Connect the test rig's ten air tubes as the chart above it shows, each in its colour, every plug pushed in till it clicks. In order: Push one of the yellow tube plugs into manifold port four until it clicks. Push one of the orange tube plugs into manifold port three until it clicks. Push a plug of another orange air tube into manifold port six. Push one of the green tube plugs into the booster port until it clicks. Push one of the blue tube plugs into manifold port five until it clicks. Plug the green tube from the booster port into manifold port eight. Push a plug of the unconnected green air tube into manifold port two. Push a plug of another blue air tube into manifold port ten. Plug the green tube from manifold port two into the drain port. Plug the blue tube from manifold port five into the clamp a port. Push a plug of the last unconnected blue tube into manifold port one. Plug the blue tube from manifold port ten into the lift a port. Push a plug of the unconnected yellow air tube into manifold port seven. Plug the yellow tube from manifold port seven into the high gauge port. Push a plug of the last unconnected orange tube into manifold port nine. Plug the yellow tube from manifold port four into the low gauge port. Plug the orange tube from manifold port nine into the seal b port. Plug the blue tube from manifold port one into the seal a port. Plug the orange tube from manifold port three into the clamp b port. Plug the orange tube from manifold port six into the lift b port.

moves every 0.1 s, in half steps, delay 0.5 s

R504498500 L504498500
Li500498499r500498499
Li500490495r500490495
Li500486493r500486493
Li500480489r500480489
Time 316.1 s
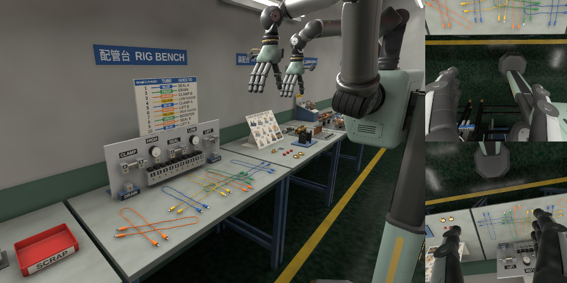C517 R601528542499600500425500433126t500425645i523574647m500574647r477574647e678453559 L555516473500600500575500566126t500576645i523426647m500426647r477426647e591453407

Li500484491r500484491
Li500487491r500487491
Li500491492r500491492
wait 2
Ri500503499r500503499
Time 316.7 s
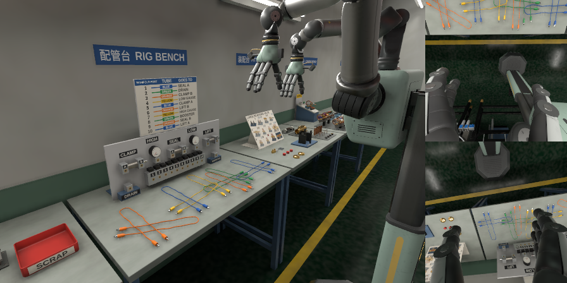C517 R601528542500600500425500433126t500425645i523574647m500574647r477574647e678453558 L555516473500600500575500566126t500576645i523410638m500426647r477410638e591453407

Ri500511495r500511495 Li500499500r500499500
Ri500517491r500517491
Ri500520489r500520489
Ri500514491r500514491
Ri500513490r500513490
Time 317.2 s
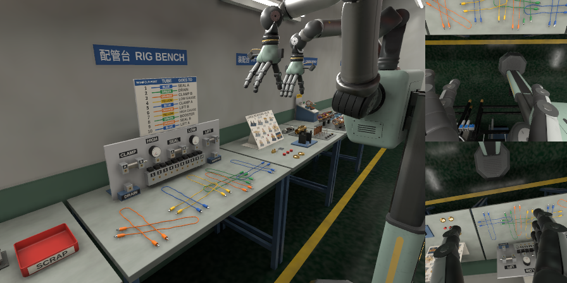C517 R601528542500600500425500433126t500425645i523574647m500574647r477574647e678453558 L555516473500600500575500566126t500576645i523398629m500426647r477398629e591453407

Ri500506495r500506495
Ri500505496r500505496
Ri500506494r500506494
Rt500504500m500496500 Lt500496500m500504500
Rt500507500m500493500 Lt500493500m500508500
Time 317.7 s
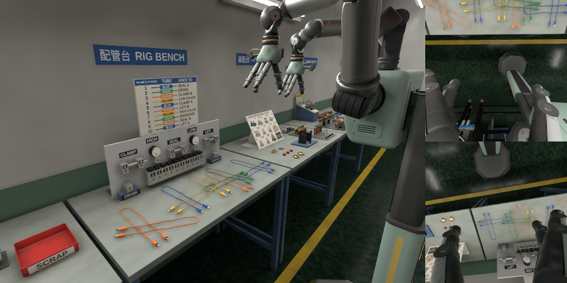C517 R601528542500600500425500433126t500424645i523596635m500574647r477596635e678453558 L555516473500600500575500566126t500576645i523397629m500426647r477397629e591453407

Rt500510500m500490500 Lt500490500m500510500
Rt500511500m500490500 Lt500489500m500510500
Rt500510500m500489500 Lt500491500m500510500
Rt500508500m500489500 Lt500492500m500511500
Rt500506499m500489499 Lt500494500m500511500
Rt500506499m500489499 Lt500494500m500511500
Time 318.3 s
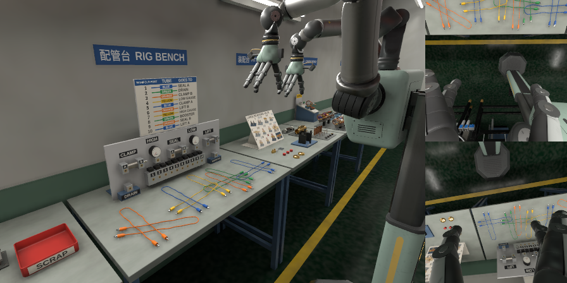C517 R601528542500600500425500433125t500428645i523599633m500570647r477599633e678453558 L555516473500600500575500566124t500572645i523398629m500430647r477398629e591453407

Rt500506499m500489498 Lt500494499m500511498
Rt500507500m500489494 Lt500493499m500511494
Rt500508500m500489490 Lt500492499m500511490
Rt500509500m500489487 Lt500492500m500511487
Rt500510496m500490489 Lt500491497m500511489
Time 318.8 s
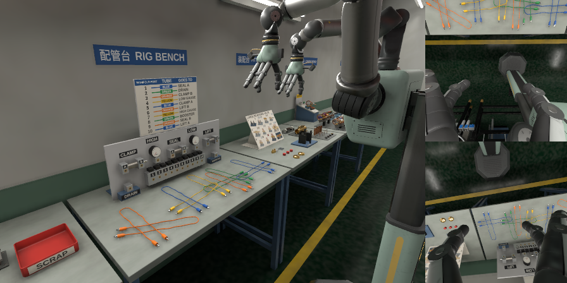C517 R601528542500600500425500433095t500441646i523598633m500554647r477598633e678453558 L555516473500600500575500566096t500559646i523398629m500446647r477398629e591453407

Rt500510494m500490494 Lt500491494m500510493
Rt500509491m500497498 Lt500490491m500503497
Rt500509488m500497499 Lt500491488m500503499
Rt500509489m500498500 Lt500490489m500502500
Rt500509492 Lt500490492
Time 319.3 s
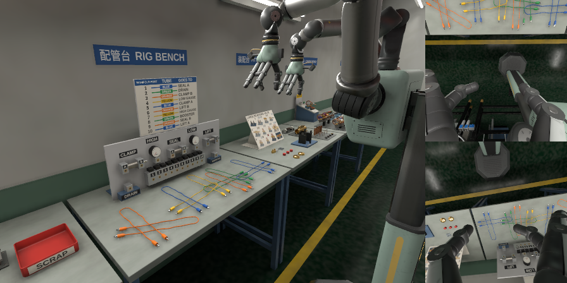C517 R601528542500600500425500433069t500450645i523598633m500536637r477598633e678453558 L555516473500600500575500566069t500550645i523398629m500464638r477398629e591453407

Rt500505499i500504496m500496499r500504496 Lt500495499m500502500
Rt500504503i500502498m500487495r500502498 Lt500499503i500502501m500510496r500502501
Rt500497501i500505496m500500499r500505496 Lt500505502i500500499m500501500r500500499
Rt500500499m500503501 Lt500501498i500499499m500499500r500499499
Rt500504497m500504502 Lt500498497
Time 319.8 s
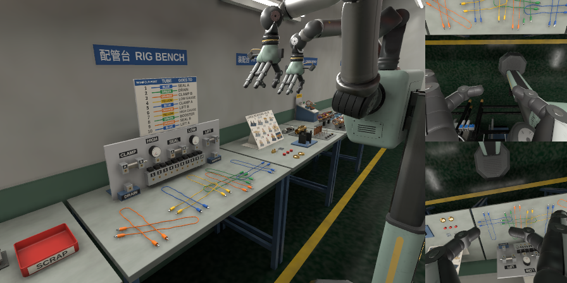C517 R601528542500600500425500433045t500465633i523598633m500528631r477598633e678453558 L555516473500600500575500566045t500535633i523398629m500472631r477398629e591453407

Rt500503498m500503501
hold
Lt500496499i500501501m500503499r500501501
Lt500497500m500499501
Lt500498500
